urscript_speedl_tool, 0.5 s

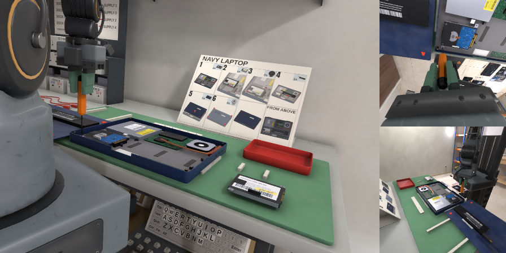R -254 107 623, 0 100 0, 99 0 -12, 18. Base. Camera 257, 3 27 96, 99 -12 0

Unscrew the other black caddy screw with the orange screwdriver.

speedl(in_tool([0.000, -0.001, -0.006, 0.00, 0.01, 1.76]), a=5)
rq_move(229)
set_base([0.000, 0.000, 0.000])
